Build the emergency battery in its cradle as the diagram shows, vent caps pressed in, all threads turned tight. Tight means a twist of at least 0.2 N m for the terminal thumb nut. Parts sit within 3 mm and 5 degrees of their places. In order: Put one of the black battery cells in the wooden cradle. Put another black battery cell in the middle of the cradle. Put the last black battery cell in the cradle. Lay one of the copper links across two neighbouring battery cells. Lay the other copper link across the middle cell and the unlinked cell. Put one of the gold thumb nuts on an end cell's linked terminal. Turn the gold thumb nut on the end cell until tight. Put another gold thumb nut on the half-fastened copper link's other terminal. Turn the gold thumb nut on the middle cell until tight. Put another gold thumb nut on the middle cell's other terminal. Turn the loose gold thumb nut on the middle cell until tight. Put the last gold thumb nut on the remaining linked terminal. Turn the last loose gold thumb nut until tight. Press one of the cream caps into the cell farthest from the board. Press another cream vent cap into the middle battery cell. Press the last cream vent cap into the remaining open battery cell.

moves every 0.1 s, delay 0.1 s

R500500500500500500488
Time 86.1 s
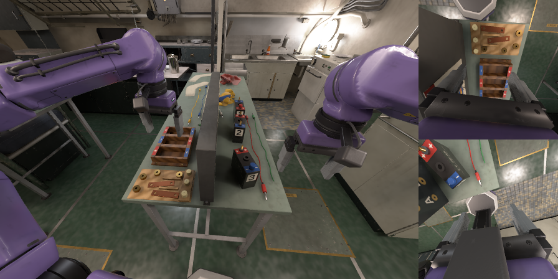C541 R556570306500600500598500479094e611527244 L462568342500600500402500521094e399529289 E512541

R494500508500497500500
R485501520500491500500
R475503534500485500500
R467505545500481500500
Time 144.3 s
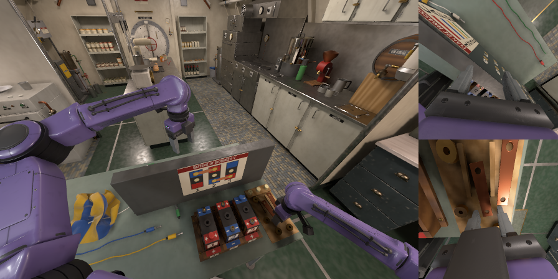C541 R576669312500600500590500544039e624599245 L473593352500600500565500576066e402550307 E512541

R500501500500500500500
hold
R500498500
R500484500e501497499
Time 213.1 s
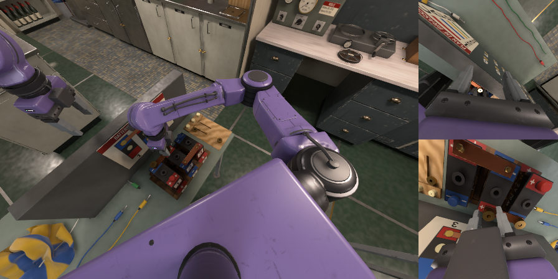C562 R455631313501600500518500402036e533580340 L402587315500600500502500600066e376545236 E473562

R500500500500452501500
R500500500500480500476
R500500500501518500500
R500500500500548500500e500484503
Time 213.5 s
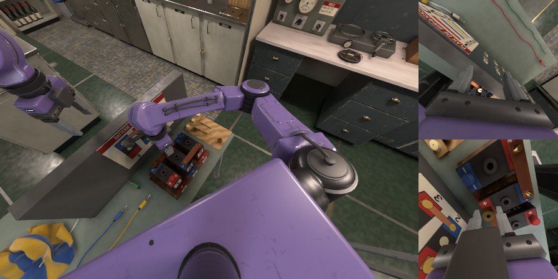C562 R454631313500600500564500423035e534584339 L402587314500600500502500600066e376545236 E473562

R500500500500567500500e499480503
R500500500500574499500
R500500500500575499500e500476503
R500500500500575499500
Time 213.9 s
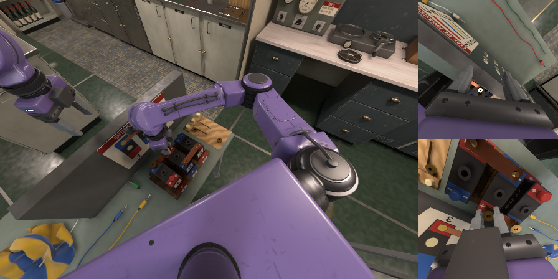C562 R454631313500600500492500400026e533575341 L402587315500600500502500600066e376545236 E473562

R500500500500575500500e499477501
R500500500500575499500e498477500
R500500501501574499500
R500500501501574499500e498476499
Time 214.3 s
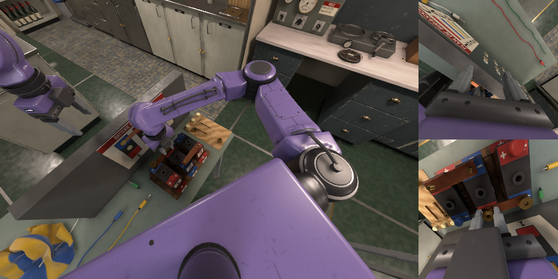C562 R454631312500600500417500445026e533567341 L402587315500600500502500600066e376545236 E473562

R501500501501575499500
R501500501501575499500e497476497
R501500501500575499500
R501500501500574499500e496476495
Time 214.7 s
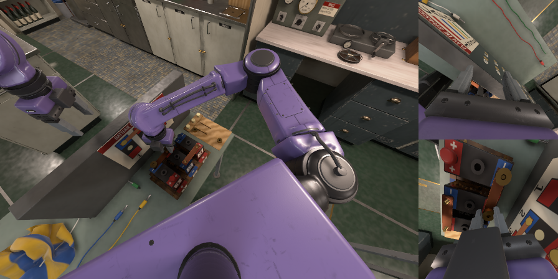C562 R454631313500600500405500531026e532559340 L402587315500600500502500600066e376545236 E473562

R501500501500575499500
R501500501500575499500e494474492
R501500501500575499500e493473491
R502500500500574499500
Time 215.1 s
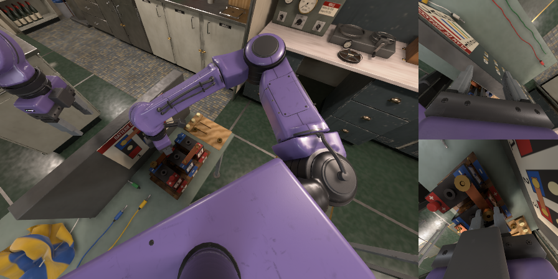C562 R454631313500600500465500594026e530549338 L402587315500600500502500600066e376545236 E473562

R502500500500574499500e492473488
R502500500500575499500
R502500500500575499500e491474485
R502500500500575499500
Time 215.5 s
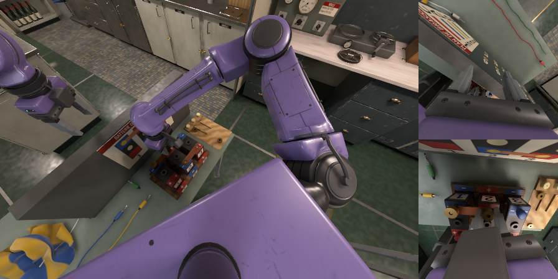C562 R454631313500600500552500586026e528539333 L402587315500600500502500600066e376545236 E473562

R501500500500574499500e488473481
R501500500500570499500
R501500500500550499500e491482485
hold
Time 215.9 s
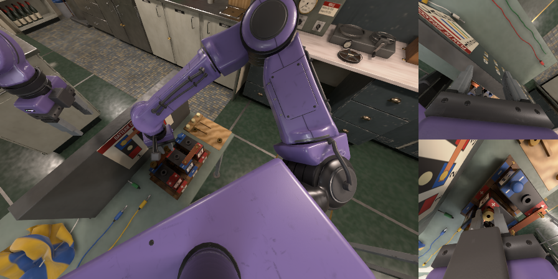C562 R454631313500600500599500516026e524531326 L402587315500600500502500600066e376545236 E473562

hold
hold
hold
R501500500500475500510
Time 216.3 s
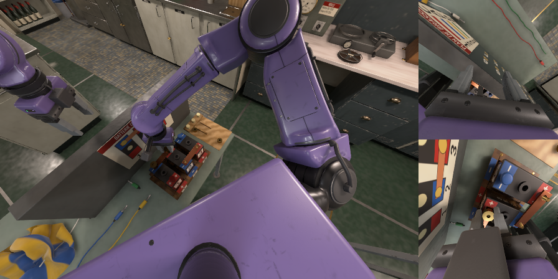C562 R454631313500600500600500503026e523530326 L402587315500600500502500600066e376545236 E473562

R501500499500450500500e508519515
R501500499500431500500e511528521
R500500500500426500500
R500500501500426500500e509530518
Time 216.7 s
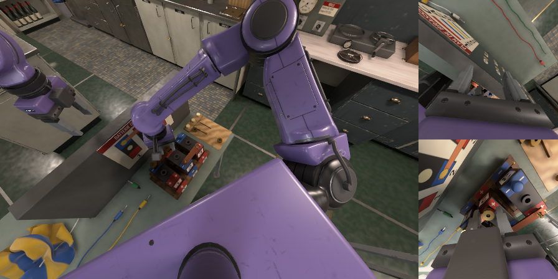C562 R455631312500600500588500547036e526535330 L402587315500600500502500600066e376545236 E473562

R500500500500425500500
R500500500500426500500e508530514
R500500500500425500500
R500501500500426500500e506530511
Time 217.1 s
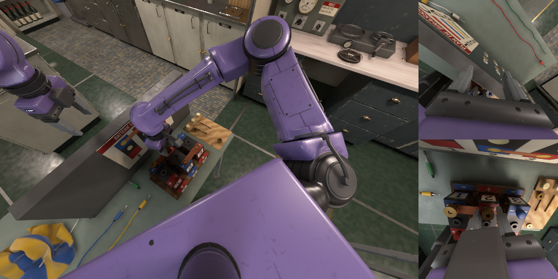C562 R455631313501600500507500600036e530547337 L402587315500600500502500600066e376545236 E473562

R500500500500425500500
R500500500500426501500e505529508
R500500500500425501500
R501500500500426500500e506527506
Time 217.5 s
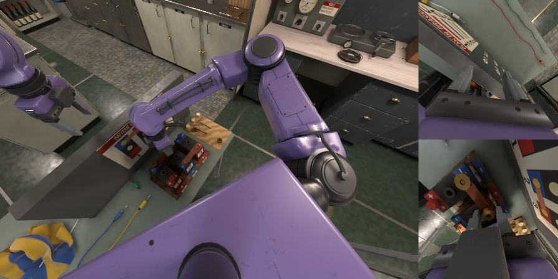C562 R454631313500600500426500568036e532557339 L402587315500600500502500600066e376545236 E473562

R500500499500425500500
R500500500500426500500e502528503
R500500500500425500500
R500500500500426500500e502527501
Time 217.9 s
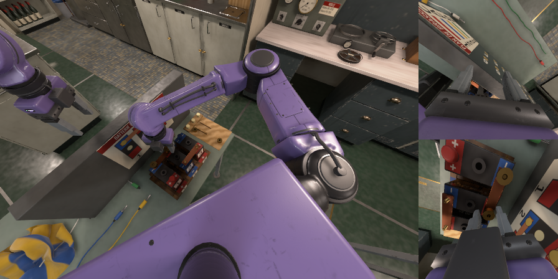C562 R455631313501600500401501485036e533566341 L402587315500600500502500600066e376545236 E473562

R500500500499425500500
R500501500499425500500e503526500
R500500500499425501500
R500500499500426501500e501524498
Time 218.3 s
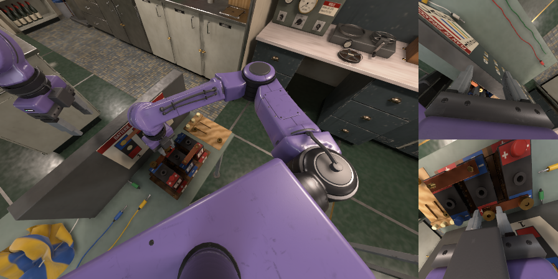C562 R455631313501600500451500413036e533574341 L402587315500600500502500600066e376545236 E473562

R500500499500426501500e501526497
R500500500500426500500
R500500500500429500500e500523496
R500500500500450500500
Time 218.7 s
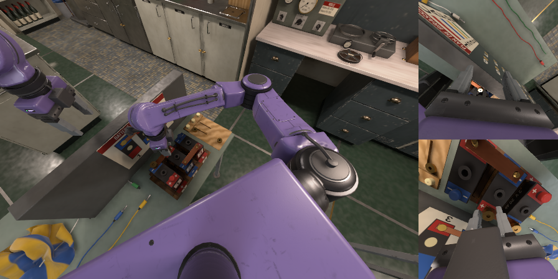C562 R455631313500600500537500407036e534582340 L402587315500600500502500600066e376545236 E473562

R500501500500478500476
R500500500500518500500
R500500500500548500500e500485503
R500500500500568500500
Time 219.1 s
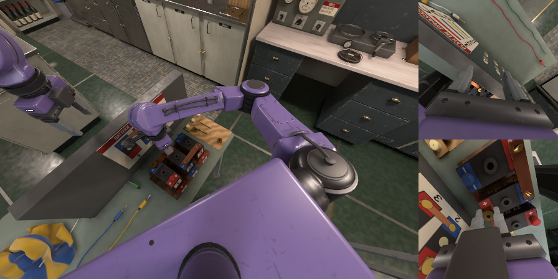C562 R454631313500600500553500416026e533582340 L402587315500600500502500600066e376545236 E473562

R500500500500574500500e500479503
R500500500500575499500
R500500500500574499500e500479502
R501500500500574499500
